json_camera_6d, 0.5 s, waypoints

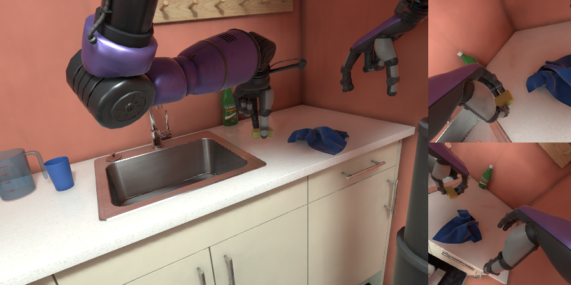R 556 -201 948, 12 93 34, -42 -26 87, 141, tips 27 -3 218, 41 163 219, 11 166 219, -17 70 116, -37 69 105. L 185 -53 1018, 12 93 36, 2 36 -93, 46, tips 27 -44 217, 42 -116 220, 11 -116 219, -18 -73 99, -38 -72 90. Camera 1306, -12 -93 -35
{"right": {"position": [0.556, -0.201, 0.948], "rotation": [-0.897, 0.252, -0.363, -0.425, -0.263, 0.866], "gripper": 0.141, "thumb": [0.027, -0.003, 0.218], "index": [0.041, 0.163, 0.219], "middle": [0.011, 0.166, 0.219], "ring": [-0.017, 0.070, 0.116], "little": [-0.037, 0.069, 0.105]}, "left": {"position": [0.185, -0.053, 1.018], "rotation": [0.993, -0.118, -0.027, 0.017, 0.361, -0.932], "gripper": 0.046, "thumb": [0.027, -0.044, 0.217], "index": [0.042, -0.116, 0.220], "middle": [0.011, -0.116, 0.219], "ring": [-0.018, -0.073, 0.099], "little": [-0.038, -0.072, 0.090]}}

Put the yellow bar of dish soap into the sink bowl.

{"right": {"position": [0.535, -0.179, 0.940], "rotation": [-0.875, 0.265, -0.404, -0.468, -0.253, 0.847], "gripper": 0.100, "thumb": [0.027, 0.018, 0.218], "index": [0.041, 0.139, 0.219], "middle": [0.011, 0.143, 0.219], "ring": [-0.018, 0.070, 0.116], "little": [-0.037, 0.069, 0.105]}, "left": {"position": [0.081, -0.041, 0.965], "rotation": [0.992, -0.117, -0.036, 0.007, 0.345, -0.939], "gripper": 0.031, "thumb": [0.027, -0.052, 0.216], "index": [0.041, -0.113, 0.219], "middle": [0.011, -0.113, 0.218], "ring": [-0.018, -0.075, 0.097], "little": [-0.038, -0.073, 0.089]}}
